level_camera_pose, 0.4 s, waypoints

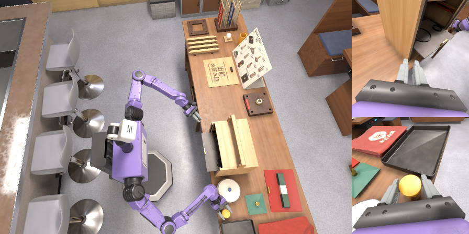R 272 1555 -16, 52 55 -65, -78 0 -62, 56. L 114 1442 617, 64 53 -55, -65 0 -76, 16. Base. Camera 1602, -4 91 41, 100 4 0
R568889246552555435422500438056 L529860404564553445435500424016 B500500500

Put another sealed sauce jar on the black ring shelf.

R568886246552555435422500438040
